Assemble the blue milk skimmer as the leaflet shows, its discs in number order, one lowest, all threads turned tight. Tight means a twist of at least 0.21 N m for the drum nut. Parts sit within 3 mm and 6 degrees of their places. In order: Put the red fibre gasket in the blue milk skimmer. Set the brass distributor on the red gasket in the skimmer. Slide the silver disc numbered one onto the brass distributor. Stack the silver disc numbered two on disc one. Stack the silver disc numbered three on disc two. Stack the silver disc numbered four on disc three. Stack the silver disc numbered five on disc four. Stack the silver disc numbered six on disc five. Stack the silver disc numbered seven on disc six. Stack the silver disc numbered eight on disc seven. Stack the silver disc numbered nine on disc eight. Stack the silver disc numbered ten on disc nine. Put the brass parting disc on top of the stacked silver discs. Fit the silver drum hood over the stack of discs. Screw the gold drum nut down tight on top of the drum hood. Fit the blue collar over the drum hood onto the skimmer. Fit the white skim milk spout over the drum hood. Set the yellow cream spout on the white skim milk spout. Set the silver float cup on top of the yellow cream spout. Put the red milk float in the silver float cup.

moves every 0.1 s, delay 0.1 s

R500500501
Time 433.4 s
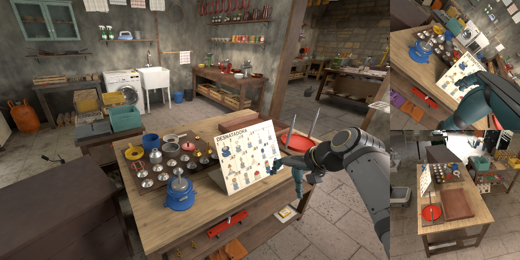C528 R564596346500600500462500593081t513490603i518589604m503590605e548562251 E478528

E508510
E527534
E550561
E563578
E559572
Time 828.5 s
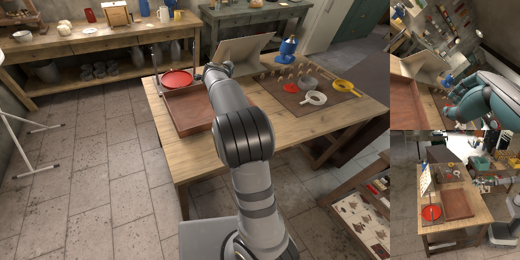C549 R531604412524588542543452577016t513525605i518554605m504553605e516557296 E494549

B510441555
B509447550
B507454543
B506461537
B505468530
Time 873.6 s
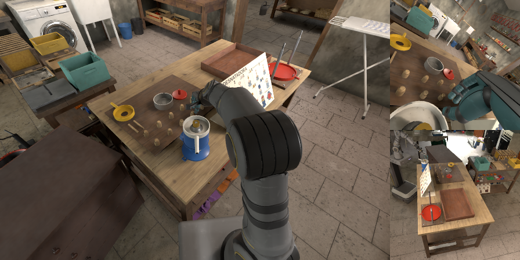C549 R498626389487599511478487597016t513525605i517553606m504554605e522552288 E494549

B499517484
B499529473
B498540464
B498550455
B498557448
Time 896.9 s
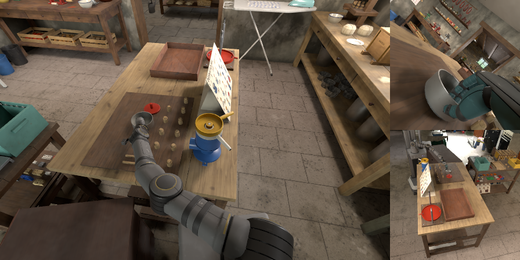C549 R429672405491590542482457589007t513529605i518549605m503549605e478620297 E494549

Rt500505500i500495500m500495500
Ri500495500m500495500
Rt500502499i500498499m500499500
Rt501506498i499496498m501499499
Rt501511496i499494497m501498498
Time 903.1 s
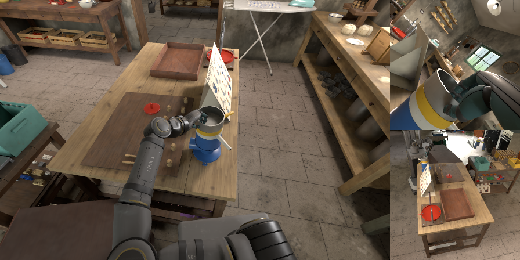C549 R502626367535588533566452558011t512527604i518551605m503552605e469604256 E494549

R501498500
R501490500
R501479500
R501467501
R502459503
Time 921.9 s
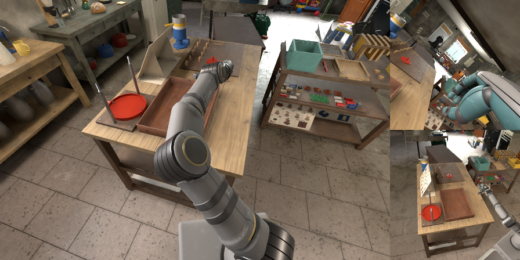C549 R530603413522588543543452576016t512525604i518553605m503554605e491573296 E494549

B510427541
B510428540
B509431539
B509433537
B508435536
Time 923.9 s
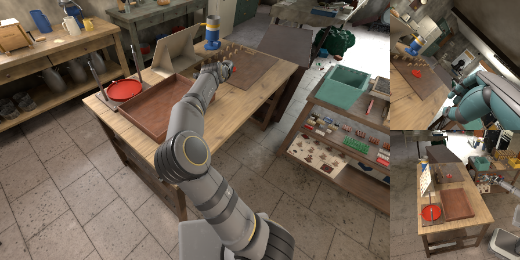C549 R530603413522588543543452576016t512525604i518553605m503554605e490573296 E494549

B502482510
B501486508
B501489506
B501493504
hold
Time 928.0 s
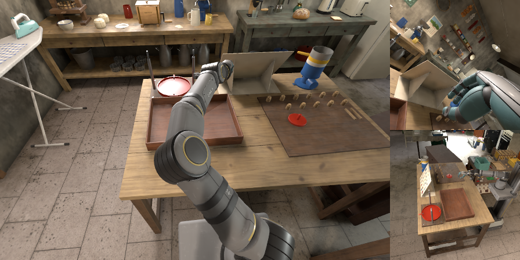C549 R530602413522588543543452576016t512525604i518553605m503554605e492573297 E494549

B561489494
B563489494
B561489494
B555490495
B546492495
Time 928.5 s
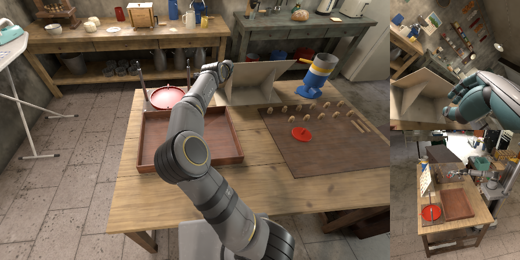C549 R530603413522588543543452577016t512525604i518553605m503554605e491573295 E494549

B533494496
B518497498
hold
hold
hold
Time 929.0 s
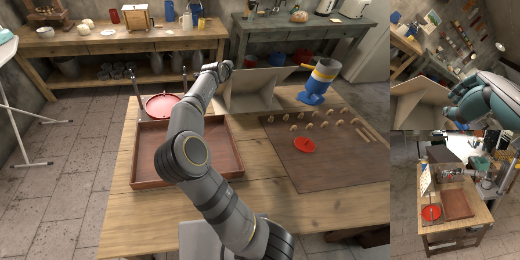C549 R530603413522588543543452577016t512525604i518553605m503554605e491573295 E494549

hold
hold
hold
R503500500
R513504501499499501500t500494500i500506500m500506500
R528509502497498502500t500493500i500507500m500507500
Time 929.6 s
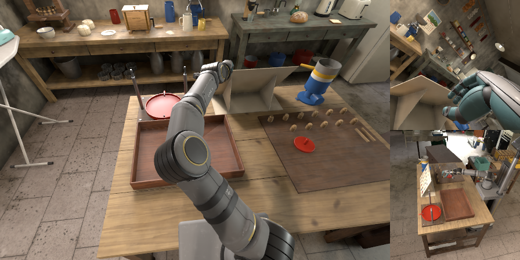C549 R530603413522588543543452576016t512525604i518553605m503554605e492573296 E494549

R546515504495497503500
R560519504493496503500
R567522504493495503500
R570523502493495503500
R570523501493495504500
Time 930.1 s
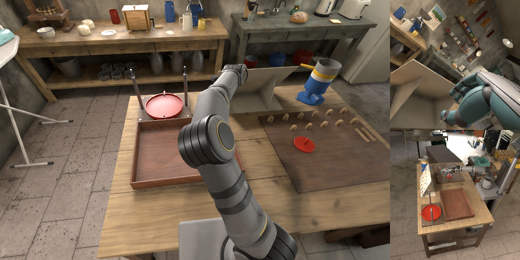C549 R547609414518591537541459581029t512519604i518560605m503561605e506566301 E494549

R570523499492495504500
R570523496492495504500
R570525493492495504500
R569527490492495503500
R568529487492494503500
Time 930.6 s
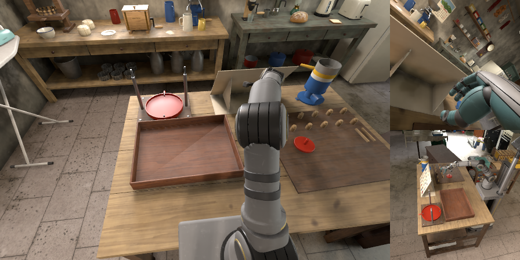C549 R575620413511595528537470588029t512519604i518560605m503561605e532563307 E494549

R566530483492494503500e549517507
R565531479492495503500
R562532475492495503500
R560533471492495503500
R557534467492495503500
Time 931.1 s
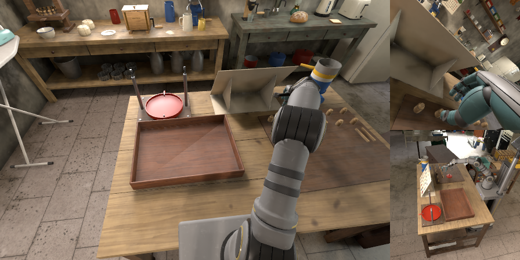C549 R601632406506598517531482593029t512519604i518560605m503561605e551569310 E494549

R555534464492495502500
R553534463492496502500
R551536463492496502500
R546540467493496502500
R539544471494496501500
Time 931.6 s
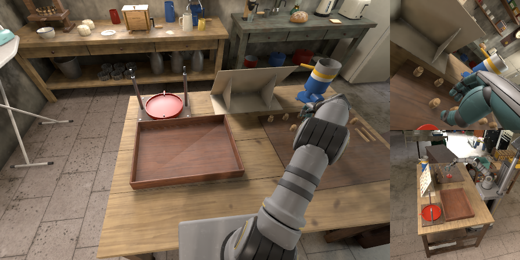C549 R623646392501600506525494597029t512519604i518560605m503561605e567578309 E494549

R527543480
R515539488498499500500
R506526495
hold
R501504500
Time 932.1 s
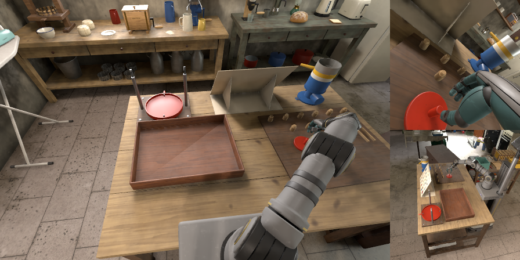C549 R634662383500600500522500598029t512519604i518560605m503561605e576590308 E494549

hold
hold
hold
R498508499
R497516498
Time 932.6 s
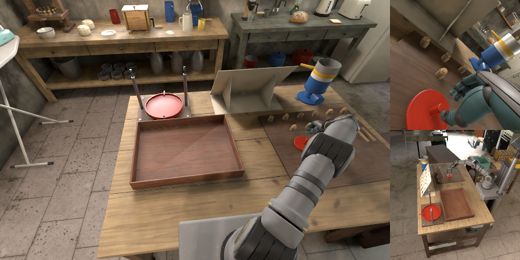C549 R634663383500600500522500598029t512519604i518560605m503561605e576590308 E494549

R497521498
R498519499
R499513499
hold
hold
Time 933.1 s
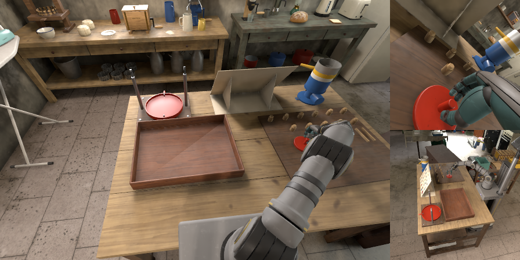C549 R634670383500600500522500598029t512519604i518560605m503561605e577593308 E494549

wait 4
R499499500
R498499500
hold
hold
hold
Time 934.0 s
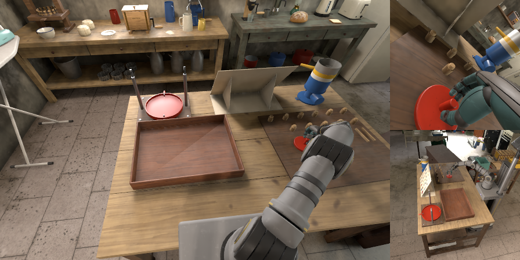C549 R633670382500600500522500598029t512519604i518560605m503561605e577592308 E494549

hold
Rt500505500i500495500m500495500
hold
Rt500505500i500495500m500495500
Rt500504500i500494500m500495500
Rt500504500i500495500m500495500
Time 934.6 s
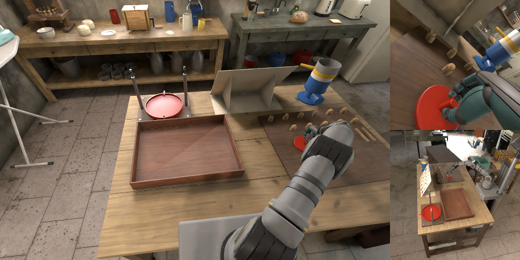C549 R633670382500600500522500598020t513523604i518555605m503555605e577592308 E494549

Rt500504500i500494500m500495500
Rt500504500i500495500m500495500
Rt500504500
Rt500503499i499498499m500499499
Rt501507497i499496498m501498498
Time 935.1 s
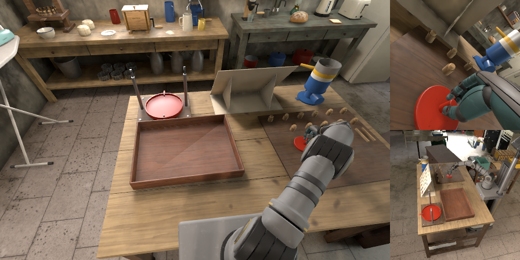C549 R633670383500600500522500598010t513527605i518549606m503550606e577592308 E494549

Rt501512496i499493497m501496498
Rt501508498i500495499m500497499
R500498501i500496499
R500495501
R500488500t500507498
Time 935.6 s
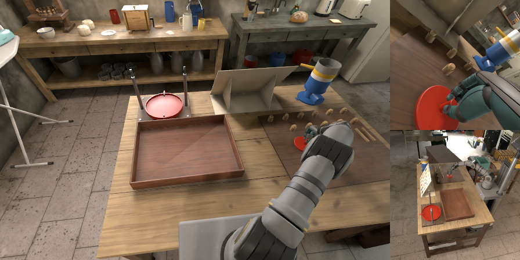C549 R633670383500600500522500598009t513528604i518548605m503551606e577592308 E494549

R499478500
R495466500500499500500
R489455501500498500500
R479449502500496500500
R468446503499494500500
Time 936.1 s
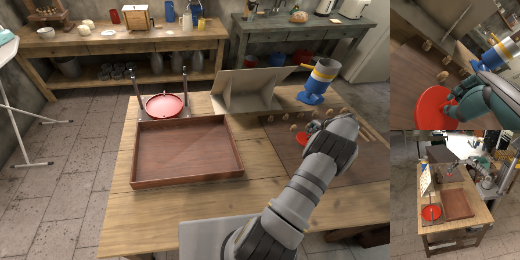C549 R631659383500600500521500598009t513528604i518548605m503551606e575587307 E494549

R458448504499492500500
R451450504499491500500t500508497i499496498m501496498e468460492
R448452504500491501500t500509497i499495498m501495498
R447452505500491501500t500510497i499494498
R447453504500491501500i500494498
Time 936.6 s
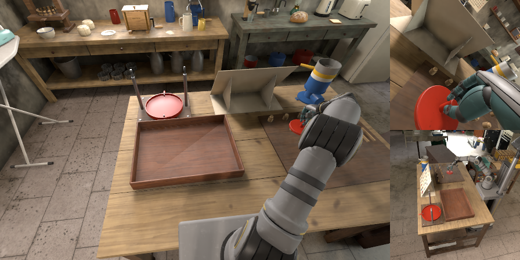C549 R614639384500600500510500600008t513528604i517548605m503551605e564570304 E494549

R447453505500490500500t501510497
R447454504499490500500
R447453505499490500500
R447453505499491501500
R447453505500491501500
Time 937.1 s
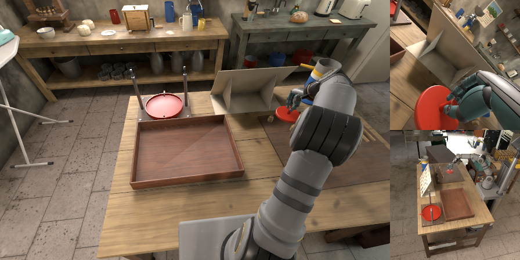C549 R593620386501600500496500600008t512528604i518547605m504551606e553559298 E494549

R448454505500491501500
R448454505500490500500
R453458504500491500500
R462465503500493500500t501509497i499496498
R474476502500495500500t501507498i499497499
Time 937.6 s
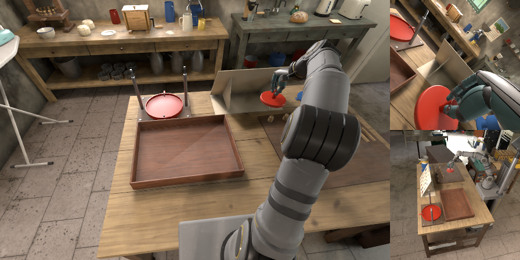C549 R572601388500600500484500599008t512528604i518547605m504551606e545554293 E494549

Rt501506498i500498499m500496498
R494495501i500497499
hold
hold
hold
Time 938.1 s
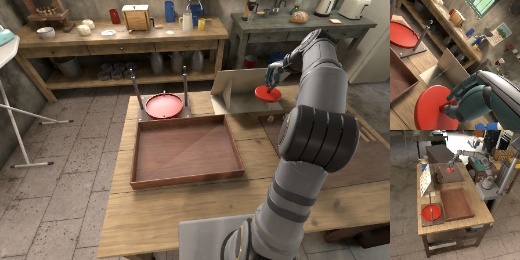C549 R567597388500600500481500598009t513528604i518548605m503550605e543553292 E494549

hold
hold
R501500500
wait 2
R501500501 B498501499
B492505497
B483512494
B473519491
B464524488
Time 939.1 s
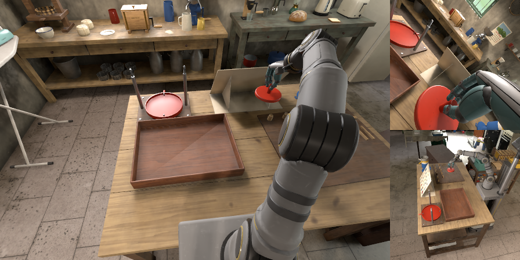C549 R567597388500600500481500598009t513528604i518548605m503550605e542554291 E494549

B456529486
B450533483
B446537481
B443539480
B441540480
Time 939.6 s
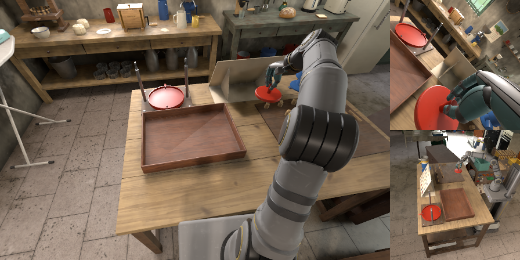C549 R567597389500600500481500598009t513528604i518548605m503550605e543554292 E494549

B440540480
B442539481
B446537482
B451534483
B457530485
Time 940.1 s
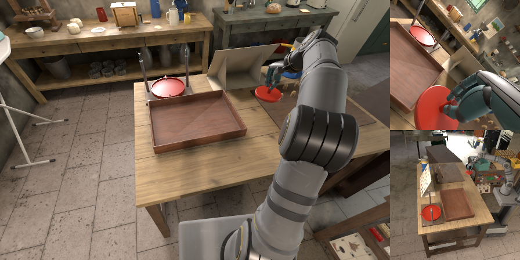C549 R567597389500600500481500598009t513528604i518548605m503550605e543553293 E494549

B464524488
B473518491
B482512494
hold
Rt499507498i500498499 B498503498
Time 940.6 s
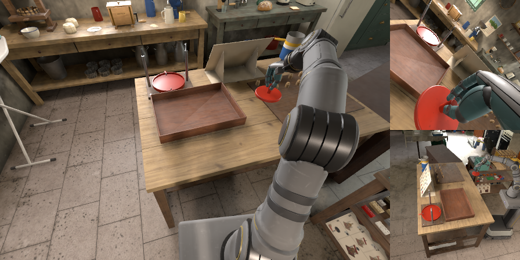C549 R567597389500600500481500598009t513528604i518548605m503550605e543553293 E494549

B500504497
B500508494
B500513492
B500517489
B499521486
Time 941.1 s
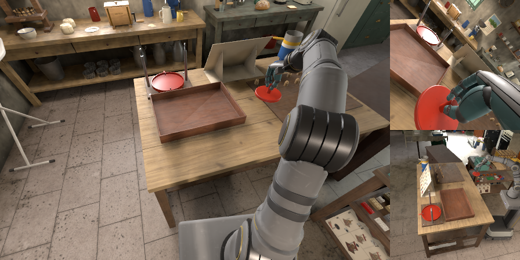C549 R567597389500600500481500598009t512528604i518548605m503551605e543554292 E494549

B499524483
B499528481
B500532479
B500536477
B500540474
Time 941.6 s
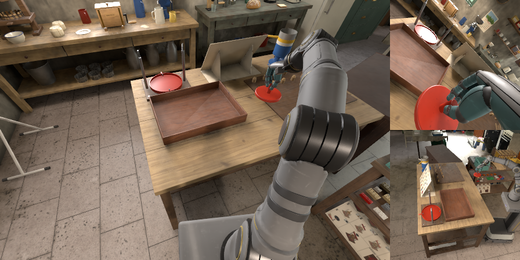C549 R567597389500600500481500598009t512528604i518548605m503551605e543554292 E494549

B500543472
B500546469
B499549467
B499553465
B500556464
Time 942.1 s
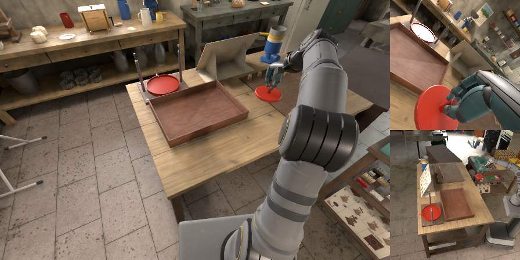C549 R567597389500600500481500598009t512528604i518548605m503551605e543554292 E494549

B500559462
B500561459
Rt501507498m500495498 B500564457
B501566456
B501568455
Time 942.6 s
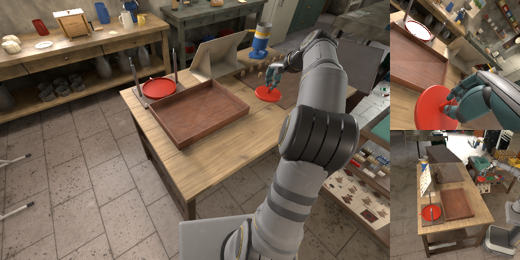C549 R567597389500600500481500598009t512528604i518548605m503551605e543554292 E494549

B501570453
B500573452
B500575451
B501576450
B502577449
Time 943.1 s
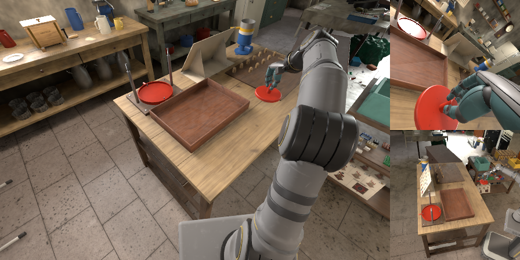C549 R567597389500600500481500598009t513528604i518548605m503550605e543553292 E494549

B501578448
B501580447
B501581447
B501581446
B501581446
